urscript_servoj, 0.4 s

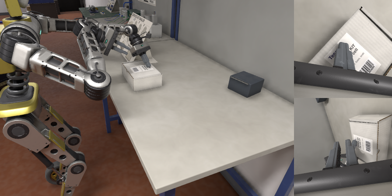R joints 63 35 -57 137 24 -107 -21, 455 -123 223, 85 0 -53, -53 0 -85, 13. L joints 78 16 -79 64 -95 57 -16, 605 -20 89, 29 -50 -81, -87 -49 0, 0. Torso joints 406. Base. Camera 211 -1020 528, 31 80 -52, 93 -36 -1
servoj([1.0971, 0.6172, -0.9922, 2.3903, 0.4176, -1.8747, -0.3718]) # right
rq_move(225) # right
servoj([1.3659, 0.2731, -1.3832, 1.1215, -1.6494, 1.0021, -0.2724]) # left
rq_move(255) # left
set_torso([0.406])
set_base([0.000, 0.000, 0.0000])

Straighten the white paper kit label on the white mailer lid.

servoj([1.1042, 0.6367, -0.9662, 2.3974, 0.4473, -1.8774, -0.3830]) # right
servoj([1.3592, 0.2648, -1.3877, 1.1046, -1.6500, 1.0012, -0.2804]) # left
set_base([0.000, 0.000, 0.0001])
